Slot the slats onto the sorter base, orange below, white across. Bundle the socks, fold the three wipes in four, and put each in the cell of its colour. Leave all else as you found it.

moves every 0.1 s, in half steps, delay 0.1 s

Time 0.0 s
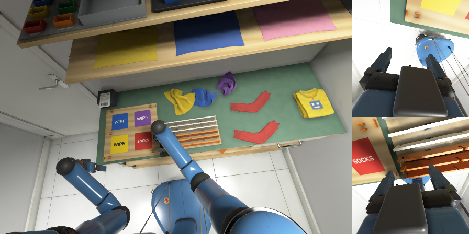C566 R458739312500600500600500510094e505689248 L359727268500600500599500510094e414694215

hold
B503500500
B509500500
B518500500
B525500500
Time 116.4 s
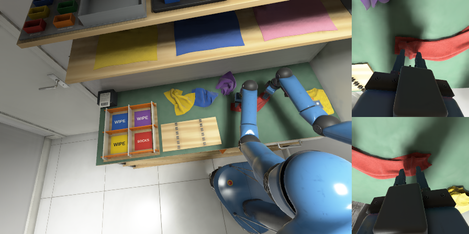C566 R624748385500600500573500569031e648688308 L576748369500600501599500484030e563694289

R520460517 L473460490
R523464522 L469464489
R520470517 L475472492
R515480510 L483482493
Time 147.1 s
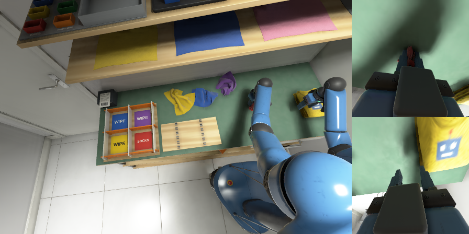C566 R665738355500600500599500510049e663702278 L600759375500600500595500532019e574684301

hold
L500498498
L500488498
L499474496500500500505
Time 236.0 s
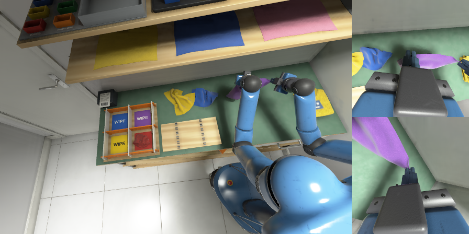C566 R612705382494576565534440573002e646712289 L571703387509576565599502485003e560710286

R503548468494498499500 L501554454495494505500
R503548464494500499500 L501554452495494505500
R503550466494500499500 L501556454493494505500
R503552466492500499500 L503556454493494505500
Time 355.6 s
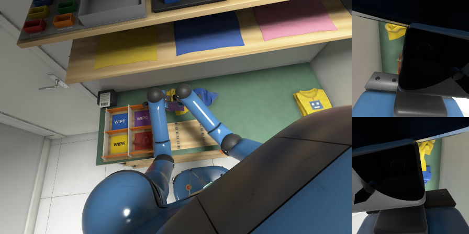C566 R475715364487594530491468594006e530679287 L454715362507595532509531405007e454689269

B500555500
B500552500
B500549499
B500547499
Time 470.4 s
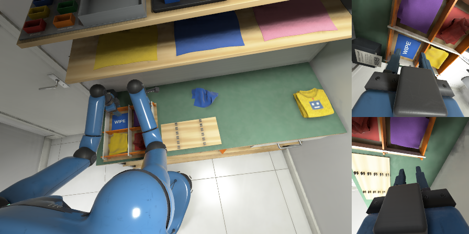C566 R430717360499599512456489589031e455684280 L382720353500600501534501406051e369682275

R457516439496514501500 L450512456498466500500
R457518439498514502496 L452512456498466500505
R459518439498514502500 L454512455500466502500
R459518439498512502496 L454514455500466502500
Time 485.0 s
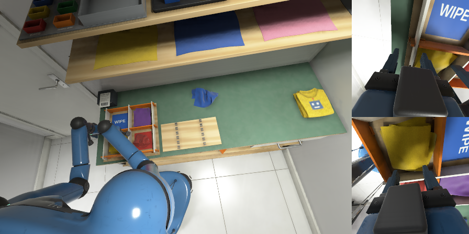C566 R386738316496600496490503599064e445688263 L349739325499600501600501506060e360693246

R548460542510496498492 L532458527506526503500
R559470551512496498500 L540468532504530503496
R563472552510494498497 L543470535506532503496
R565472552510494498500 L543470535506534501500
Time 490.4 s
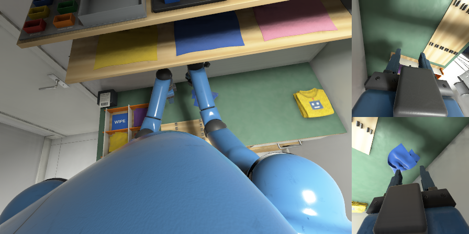C566 R511712387499599514423490563050e529673304 L473718372499600500527501404050e452671295

B500446500
B500450500
B500456500
B500461500
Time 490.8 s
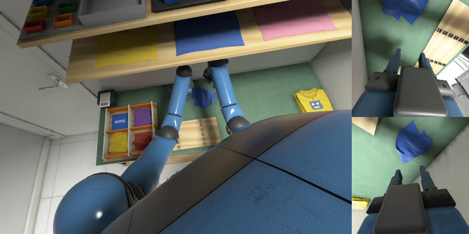C566 R535712390498599514423490563050e552673306 L498718374499600500527501404050e474671298

B500467500
B500474500
B500482500
B500490500
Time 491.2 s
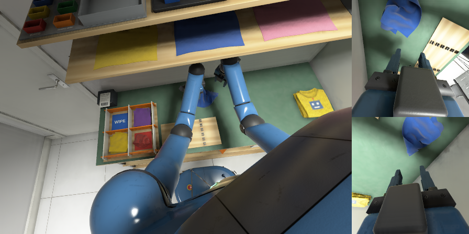C566 R546712391498599514423490563050e563673307 L508718375499600500527501404050e486671299

hold
hold
hold
hold
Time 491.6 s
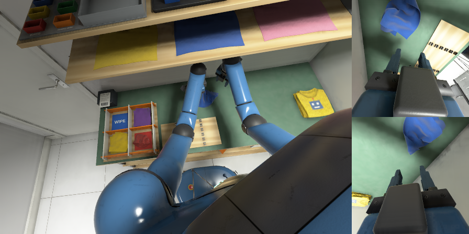C566 R545711391499599514423490563050e564673307 L507718375499600500527501404050e487671299

hold
R499500504498494500500 L494496501500504500500
R493500509498486500500 L482492501500510500500
R483500516496478497500 L467488501500516500500
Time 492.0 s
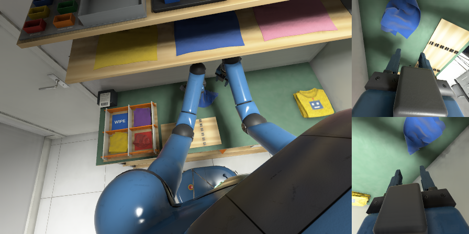C566 R545712392498599513420491559050e564671308 L506717375499600500523501403050e486671299

R479500519495472495500 L457486502500520500500
R479498521494468497500 L455484503500524500500
R481498521496468497500 L455484503498524500500
R483500522496468497500 L457484502498524500500
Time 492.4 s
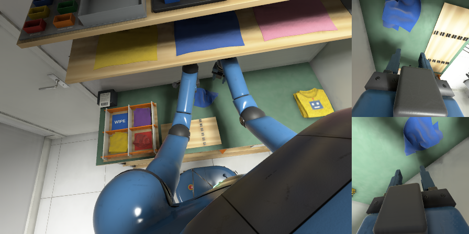C566 R540712397499600508407496536050e561665315 L495713376500600500504500400050e482671299

R485500520494468497500 L459482502500522500500
R487498516496474497500 L467486501500518500500
R488498510498484498500 L478492501500512500500
R493500505500492500500 L488494500
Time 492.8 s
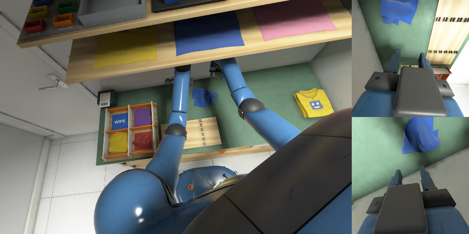C566 R537712400499600505402498520050e559658320 L489711377500600500492500400050e479671300

hold
hold
hold
R502502500 L502504500
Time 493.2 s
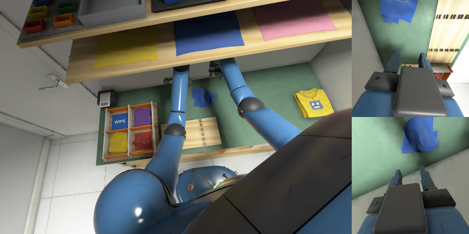C566 R537712400499600505402498520050e559657320 L489710376500600500492500400050e478671300

R500512500e500510500 L500512500e500512500
R500524500e500526500 L498524500e500526500
R500536498e500538500 L500536500e500538500
R500544500e500540500 L500546500e500542498
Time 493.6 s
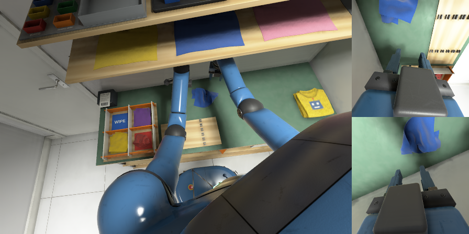C566 R537719400499600505402498520050e559662320 L489717377500600500492500400050e478676300

R500548500e500540500 L500548500e500542498
R500542500e500538500 L500544500e500540500
R500538500e500538500 L500538500e500538500
R500538500e500538500 L500538498e500540500
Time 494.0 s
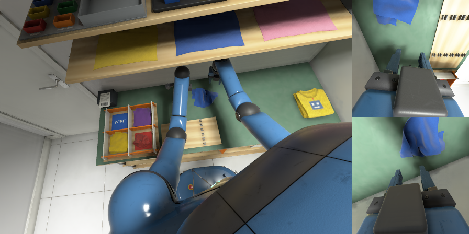C566 R537728400499600505402498520050e559671320 L488727377500600500492500400050e478685299

R500538500e500538500 L500538498e500540500
R500536500e500538500 L500536500e500538500
R500536498e500538500 L500536500e500538500
R500536498e500538500 L500536500e500538500
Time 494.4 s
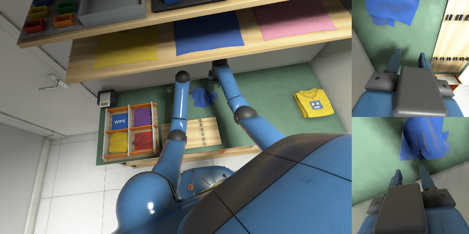C566 R537736400499600505402498520050e559680320 L488735377500600500492500400050e478694299

R500536500e500538502 L500536500e500538500
R500536500e500538502 L500536500e500540500
R500538500e500538500 L500538498e500540500
R500538500e500538500 L500538498e500540500
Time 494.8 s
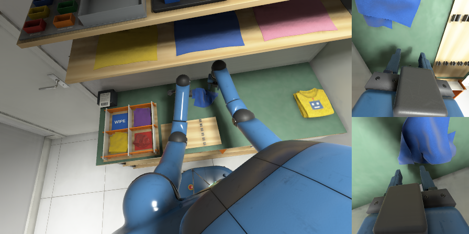C566 R537744400499600505402498520050e559688320 L488743377500600500493500400050e478702299

R500532500e500538500 L500532500e500538502
R500520498e500534500 L500520500e501532504
Re500518500 Le500516502
hold
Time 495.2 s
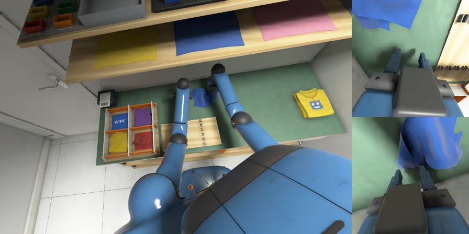C566 R537749400499600505402498520050e559695320 L488748377500600500492500400050e479709300

hold
L500502498
R500502500
R498502498
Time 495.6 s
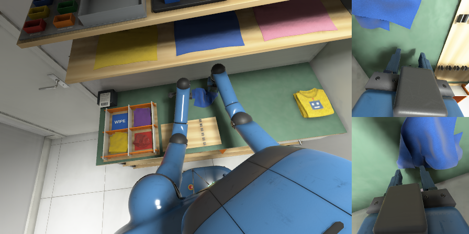C566 R537749400499600505402498520050e559695320 L489748376500600500492500400050e479709300

R500506488496494499500
R500514476492488497500
R500518474492486497500
R499520478494488499500
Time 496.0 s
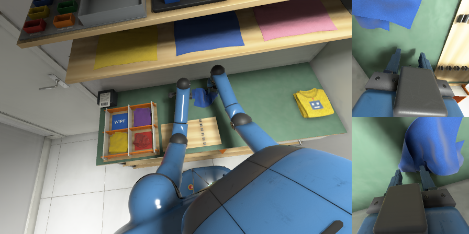C566 R537752396500600501401500512050e558697319 L489748376500600500492500400050e479709300

R498526484
R499526492
R501516496
hold
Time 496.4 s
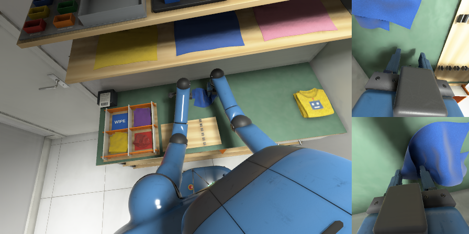C566 R537757394500600500401500510050e559698317 L489748376500600500492500400050e479709300

hold
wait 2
R496500499500500500490
R492500501500500500490
R490500500500500500490
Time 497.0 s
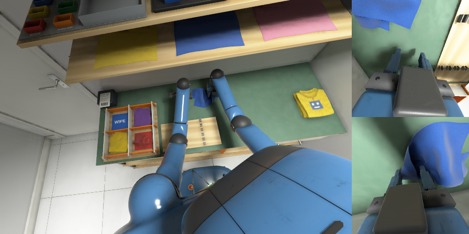C566 R536757394500600500401500510050e558698317 L489748376500600500492500400050e479709300

R490500500500500500490
R492498501500500500490
R492498501500500500490
R492500501500500500490
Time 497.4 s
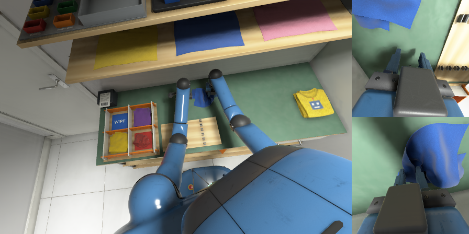C566 R534757394500600500401500510025e557697318 L489748376500600500492500400050e479709300

R492500501500500500490
R492500501500500500490
R492500501500500500493
R494498499500500500495
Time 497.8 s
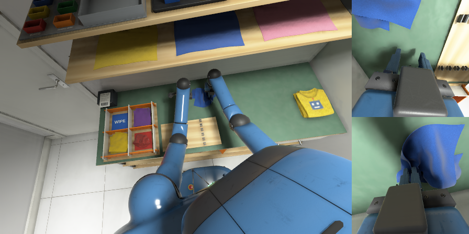C566 R532757395500600500401500510005e556696319 L489748376500600500492500400050e479709300

hold
hold
R500500500
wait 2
R502492498
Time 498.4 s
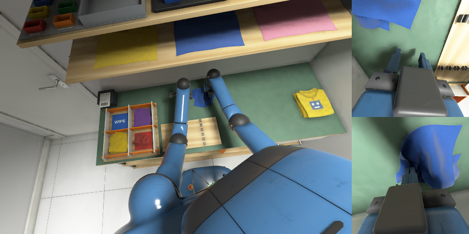C566 R532757395500600500401500510002e556696319 L489748376500600500492500400050e479709300

R505484497500504500500
R507478493502508500500
R511474492502510500500
R516476490500520500500
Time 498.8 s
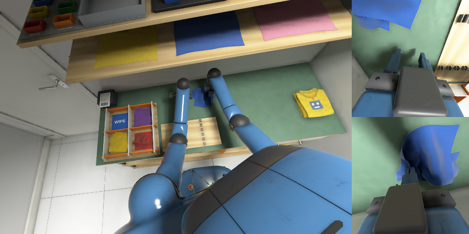C566 R533752393500600501401500515002e557698317 L489748376500600500492500400050e479709300

R520482489500528500500
R524490485500532500500
R524494485498534500500
R525496484498534500500
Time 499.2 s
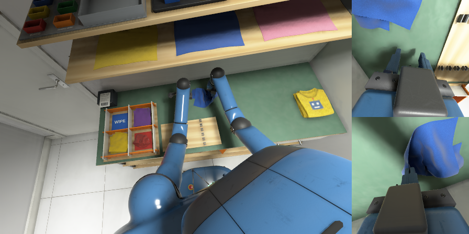C566 R538750391500600500408500538002e560702314 L489748376500600500492500400050e479709300

R524496485500534500500
R525498484500534500500
R525496484500534500500
R523498483500534500500
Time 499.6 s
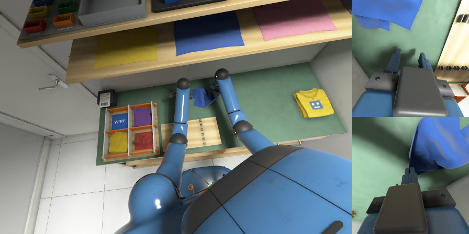C566 R543749388500600500419500558002e563706311 L489748376500600500492500400050e479709300

R519500485500532500500
R517504482498532500500
R517504482498534500500
R515504482500534500500
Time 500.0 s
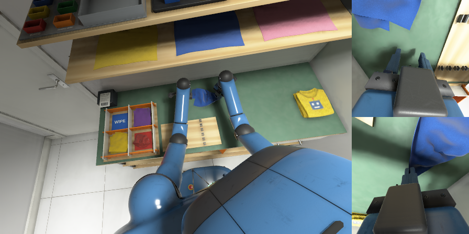C566 R547749384500600500436500577002e565710308 L489748376500600500492500400050e479709300

R515504482500534500500
R515504482500530500500
R513504484500526500500
R510502489500520500500
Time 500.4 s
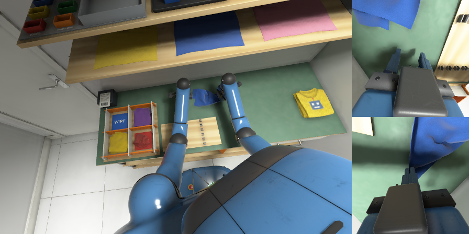C566 R551750380500600500459500591002e567713304 L489748376500600500492500400050e479709300

R507500493500512500500
R503500496500506500500
hold
hold
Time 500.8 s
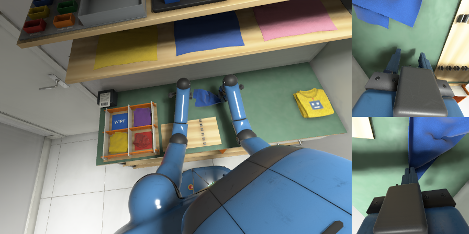C566 R552751379500600500465500594002e567714303 L489748376500600500492500400050e479709300

hold
hold
L524504504500504500497
L548508505500508500500
L556508506500508500500
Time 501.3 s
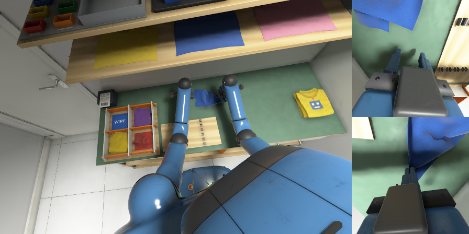C566 R552751379500600500465500594002e567714303 L494749377500600500489500401047e481708300

L556506506500508500500
L554508506500508500500
L550508506502508500500
L530504503
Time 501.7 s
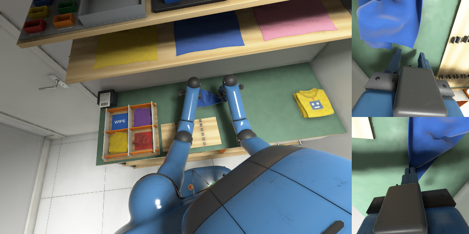C566 R552751379500600500465500594002e567714303 L505751379499600500483500401047e486705302

L510500501500502498500
L500500500
hold
hold
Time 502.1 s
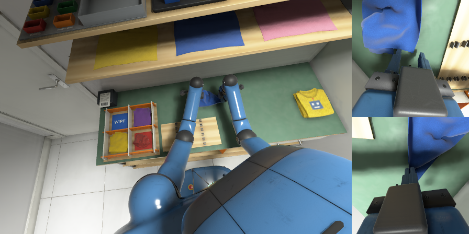C566 R552751379500600500465500594002e567714303 L507751379500600500483500402047e487705302

hold
L509508497500502500495
L517518494500504500490
L519524493500504500500
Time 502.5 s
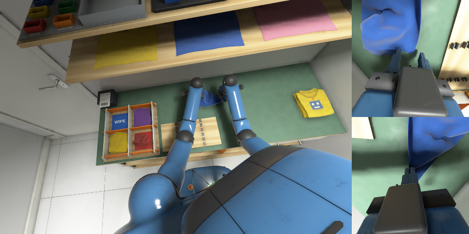C566 R552751379500600500465500594002e567714303 L509754378500600500481500402046e488705302

L517524494500504500500
L510526498
L504526501
L500516500
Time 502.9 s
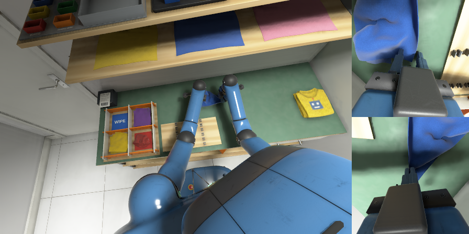C566 R552751379500600500465500594002e567714303 L511760378500600500479500402037e489705301

hold
hold
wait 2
L500500500
L500502500
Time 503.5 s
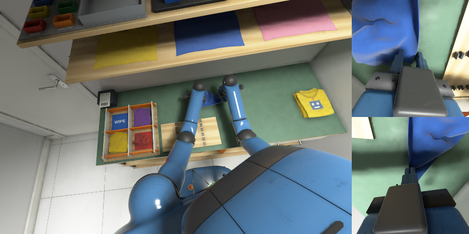C566 R552751379500600500465500594002e567714303 L511760378500600500479500402037e489705301

L500504500
hold
L500504498500500500494
hold
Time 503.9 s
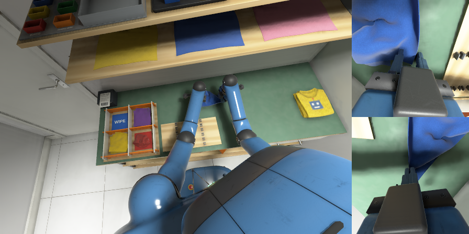C566 R552751379500600500465500594002e567714303 L511760378500600500479500402037e488705301

hold
hold
hold
hold
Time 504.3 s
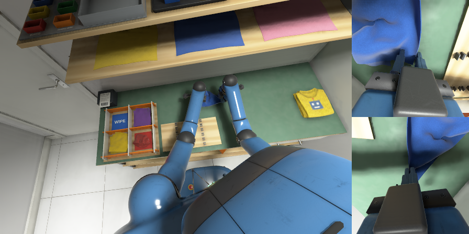C566 R552751379500600500465500594002e567714303 L511760378500600500479500402031e489705301

L500504498500500500493
hold
L499502496
hold
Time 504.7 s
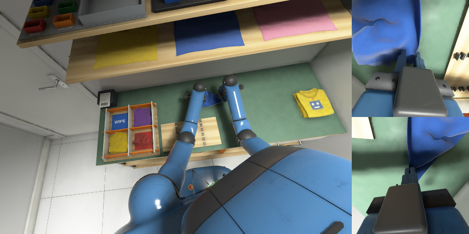C566 R552751379500600500465500594002e567714303 L511760378500600501479501402025e488706301

L500504498498500500493
hold
hold
L498502498
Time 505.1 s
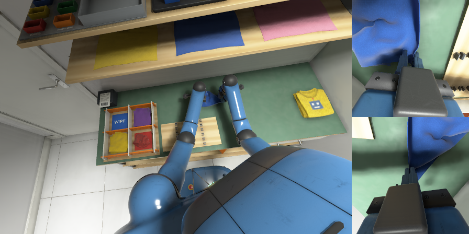C566 R552751379500600500465500594002e567714303 L511760378500600501479501402018e489706301

L499502496498500500491
L499504496498500500491
L500504498
hold
hold
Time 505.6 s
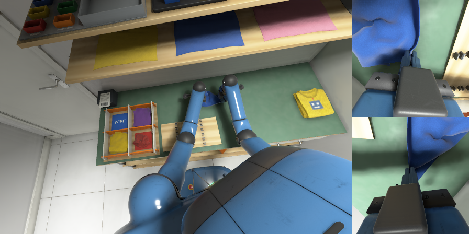C566 R552751379500600500465500594002e567714303 L511760377500600500479500402008e488706301

hold
L500502498500500500500
hold
L500504500500500500495
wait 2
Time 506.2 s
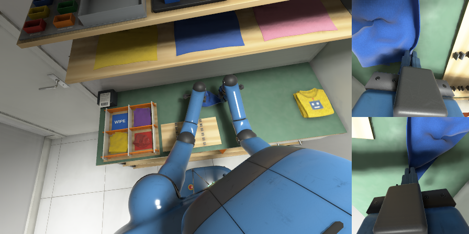C566 R552751379500600500465500594002e567714303 L511760377500600500479500402008e488706301

L500502500
hold
hold
L500504500
hold
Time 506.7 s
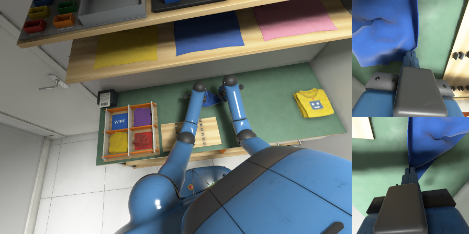C566 R552751379500600500465500594002e567714303 L511760377500600500479500402002e488706301

L500502498
hold
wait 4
L500498500
L498496500
